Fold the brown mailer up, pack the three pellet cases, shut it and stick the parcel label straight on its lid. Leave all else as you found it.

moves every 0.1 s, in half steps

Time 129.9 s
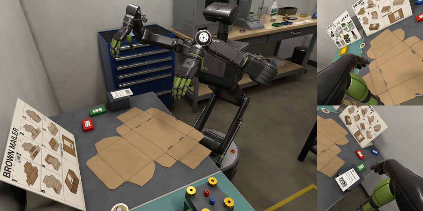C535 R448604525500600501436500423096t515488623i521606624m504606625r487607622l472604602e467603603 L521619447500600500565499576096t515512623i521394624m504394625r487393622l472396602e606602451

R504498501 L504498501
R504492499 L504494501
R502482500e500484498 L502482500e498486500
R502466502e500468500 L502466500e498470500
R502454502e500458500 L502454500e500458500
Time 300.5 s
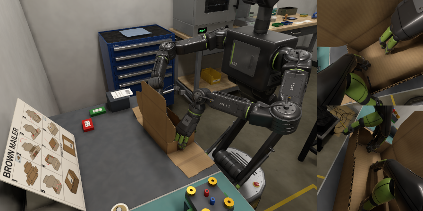C535 R500674448500600495519495402096t514483619i524606624m506607625r490540566l479539559e506610545 L526670426518596520577474558087t512508624i521404626m506408626r485405621l473406607e598612386

R498516509t500503501i500498501m499486502 Lt503496501i500498500
R500492508512496499500t500503502m499485502 L496520493
R500468508510494498500t501508505i500494502m500493501 L499518494m498492500
R501448506506494499500t501517506i499490502m501497500r500500498l500500498 L501518496
R503440504502492500500t501524506i499486502m501498499r500500497
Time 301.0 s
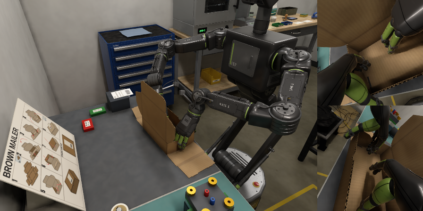C535 R500668450500600499522499402092t515492624i524600626m506598627r490540566l479539559e505606546 L525670426517596520577474559088t513508623i521403626m506409626r485406621l473406607e599612386

R505440503502492500500t500502501i500500499m501501499r500501500l500500501
R501444506502494500500t500501500i500502500m500499499r500501500l500500501
R497446513500494500500t500492497i501504498r500500502l500500502e497468513 Lt502496501
R492452522i500497499m500496499
R487454527502496500500t500498498i500498499m500497500
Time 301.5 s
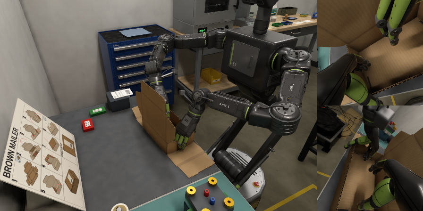C535 R500653453500600499528499404083t515498625i524596625m506596625r490540566l478539560e504599549 L525670426517596520577474559088t514508623i521402626m506409626r485406621l473406607e599612386

R484458532t500503499i500495500m500495500
R483460534500498500500t500503500i500497500m500498500
R481464537500498500500t500512501i500492501m500494500r500500498l501500498
R480470539t500506500i500496500r500500499l501500500
R478480539500498498500t500505500i500495500m500495500r500501500
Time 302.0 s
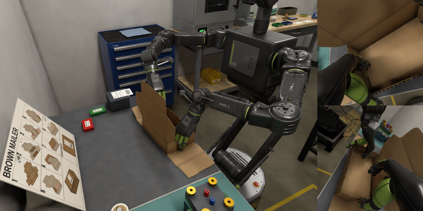C535 R495643463500600499530499405067t515506625i523588626m506589625r490540565l479539559e505595557 L525670426517596520577474559088t514508623i521402626m506409626r485406621l473406607e599612386

R476488540496502499500t500502500i500499500m500498500r500500501
R472498541491506498500t500512500i500494500m500493500r500500499l500500498
R470508543491506498500t500504500i500496500m500496500r500499500l500499500e510510547
R468514543489508498500t500503500i500496500m500495500l500500501e512512549
R468516543489508498500t500502500r500500501l500500501e514516548
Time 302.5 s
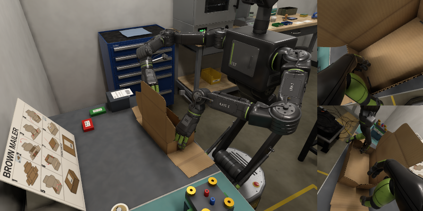C535 R488643474502600492525492404055t515513625i523583625m506583625r490540566l479539559e507597569 L525670426517596520577474559088t514508623i521402626m506409625r485406621l473406607e599612386

R466520544489508496500t500511499i500495500m500494499r500501498l500501498e513516540
R466520544489508496500t500502500i500498500m500498500r500501500l500500499e514520538
R466520544489508498500t500510498i500493499m500494499r500501499l500500499e516522538
R468520543489508498500t500499500i500495500m500496501r500500501l500500501e516514536
R469522545491508498500t500502500i500495500e515514532
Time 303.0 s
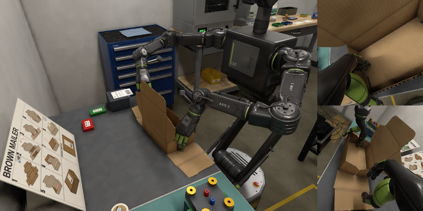C535 R479648487503598481518481403039t515522624i523576625m506576625r490541565l479539559e511602580 L525670426517596520577474559088t514508623i521402626m506409625r485406621l473406607e599612386

R468520543491508498500t500497501i500499501
R476516532491506498500t500508499i500496500m500496499r500500499l500500499
R489506515t500501500i500498500m500498500r500500501l501500500
R496500501t500508499i500495499m500495499r500500499
Rt500497501i501500500m500500501r500500501l500500501
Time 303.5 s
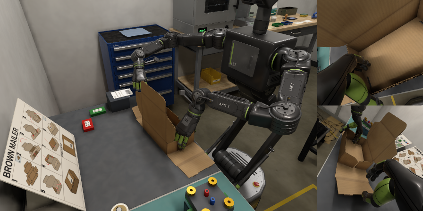C535 R474651494504597475514475404033t515524624i523572625m506572625r490540566l479539559e514605584 L525670426517596520577474559088t514508623i521402626m505409625r485406621l473406607e599612386

Ri500501500m500501500
Rm500502500
hold
R500500498
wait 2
R497520496485500497500t500496500i500504500m500504500
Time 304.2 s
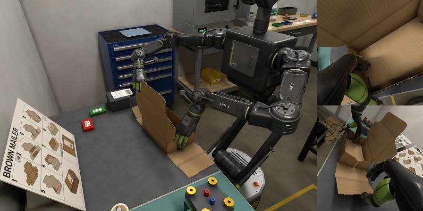C535 R474651494504597476514475404036t515522625i523573625m506573625r490540566l478539560e514605584 L525670426517596520577474559088t514508623i521402626m505409625r485406621l473406607e599612386

R493538497471498496500t500494500i500505500m500505500
R494548501471498496500i500505500m500505500
R496548499475500497500
R499548496481500498500
R503546493487500499500
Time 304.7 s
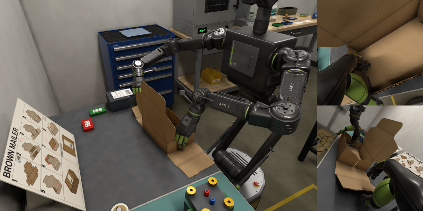C535 R473663493507588454513453413047t515516625i523578625m506578625r490540566l478539560e516617584 L525670426517596520577474559088t514508623i521402626m505409625r485406621l473406607e599612386

R507536486493500497500
R512522479496500499500
R517508472
R517498472
R515482474502500500500
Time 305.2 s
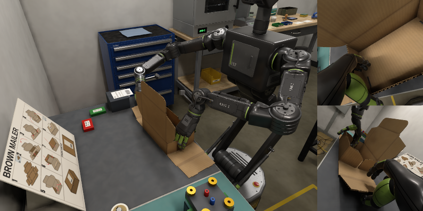C535 R476668487508586450513449415047t515516625i523578625m506578625r490540566l478539560e517621582 L525670426517596520577474559088t514508623i521402626m506409625r485406621l473406607e599612386

R514466477
R514456477504500501500
R515456474509498502500
R519456465513496501500
R525458456519494502500
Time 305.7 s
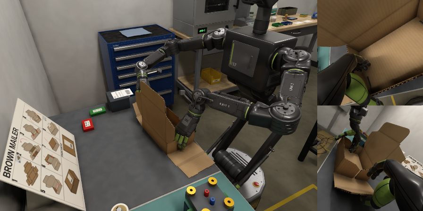C535 R480658481508589455515455412048t515515625i523578625m506578625r490540566l478539560e515616581 L526670426517596520577474559090t513509623i521402626m505408625r485406621l473406607e599612386

R528464449524492505500
R531470444528490506500t500501499
R533476442527492504500
R533480444524494505500
R533486444517496505500t501502500e480466445
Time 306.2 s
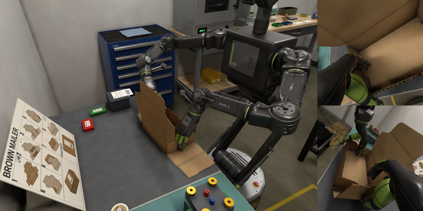C535 R488650468505597478523477405050t514514624i523578625m506578625r490540566l478539560e508606568 L525670426517596520577474559088t514508623i521402626m505408625r485406621l473406607e599612386

R533492444513498503500
R531496451511498502500t501503500
R524498460
R510496481502500500500
R497490505t501502501
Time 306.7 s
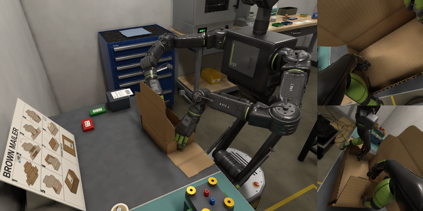C535 R495649458504599486525486404048t515515624i523578625m506578625r490540566l478539560e505601558 L525670426517596520577474559088t514508623i521402626m506408625r485406621l473406607e599612386

R483480526496500499500
R472472543494500499500
R466468554491494498500t501502500
R466468560489488496500t501501500i500501500m500501500e511504545
R463474567487484495500t501500500e510508537
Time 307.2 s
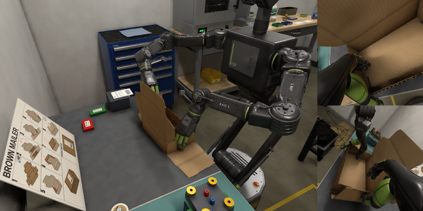C535 R488642470506598480528479406047t515516625i523578625m506578625r490540566l478539560e507602568 L525670426517596520577474559088t514508623i521402626m506408625r485406621l473406607e599612386

R460482572487480495500t500497500i500503500m500503500e511510532
R458500580487478495500t499496500e506516521
R453510586489476494500t499495500i500504500m500504500e507516513
R451518588488476492500e502516498
R456518581489476494500
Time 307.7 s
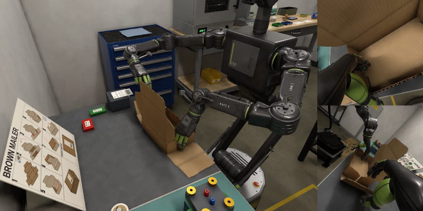C535 R476642492517594469545465418056t515512625i523583625m506583625r490540566l478539560e509605573 L525670426517596520577474559088t514508623i521402626m505408625r485406621l473406607e599612386

R473510548493486497500
R493504514500494498500t500499500
hold
hold
R496526499497500496500t500501500i500499500
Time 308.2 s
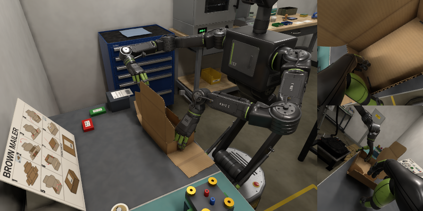C535 R473643498521592468550462422058t515510625i523583625m506583625r490540566l478539560e509606571 L525670426517596520577474559088t514508623i521402626m505408625r485406621l473406607e599612386

R492552500493500495500t500507499i500497500m500497500r500500499l501500499
R498564492493500495500t500504500i500496500m500496500r499500500l501500500
R507556484495500497500t500508499i500495500m500495500r500500499l500500499
R517536472t500503500i500496500m500496500r500500501l500500501
R524512460t500504500i500495500m500495500
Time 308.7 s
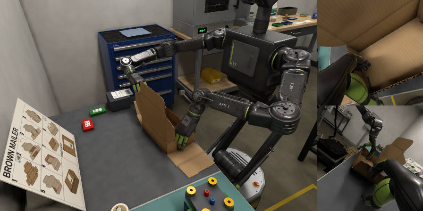C535 R474656496524590463548456424045t515518624i523578625m506578625r490540566l479539559e509614567 L525670426517596520577474559088t514508623i520402626m505408625r485406621l473406607e599612386

R529496453t500503500i500498500m500498500r499500500l501500500e500498502
R529488453t501514498i500493499m500494499r500500497l500500498e498494500
R529486453t502523494i499488498m500489497e498496498
R529488453t500497500i501500500m500499500r500500501l500500501e499498496
R529490451t499489502i500504501m500504502r500500502
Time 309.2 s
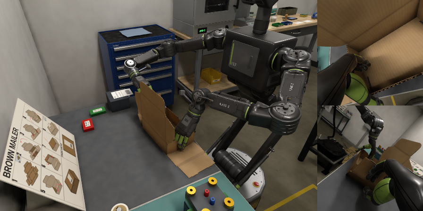C535 R481655485524590463549456424019t516534621i523568624m506568623r490540564l478539558e509614567 L525670426517596520577474559088t514508623i520402626m505408625r485406621l473406607e599612386

R529492451m500508502
R531498451m500505501
R531502451i500501500
R531508451m500502501
R527516453e500508482
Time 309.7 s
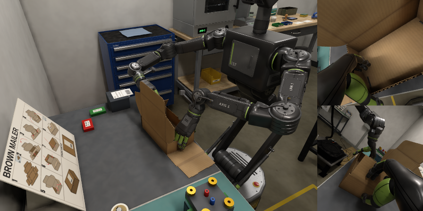C535 R489654471524590463549456424040t515519624i523574625m506576625r490540566l479539560e509615563 L525670426517596520577474559088t514508623i520402626m505408625r485406621l473406607e599612386

R524526460e500510482
R523532464502500502500e500512482
R517530474514500507500m500503501e496496482
R509520484526500515500
R504516491533500520500
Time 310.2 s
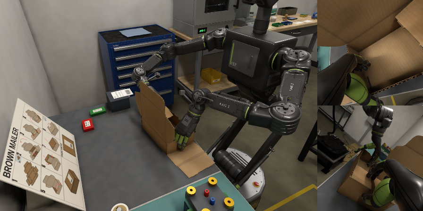C535 R494660464519594471551465421041t515519624i523574625m506577626r490540566l479539560e508614558 L525670426517596520577474559088t514508623i521402626m505408625r485406621l473406607e599612386

R505516493533500520500t500501500
R501514496530500518500t500506499i500497500m500497499r500500499l500500499
R500514498526502517500t501508499i500496500m500495499r500500498l500500498
R500516498526502517500r500500497l500500497
R498516500526500515500
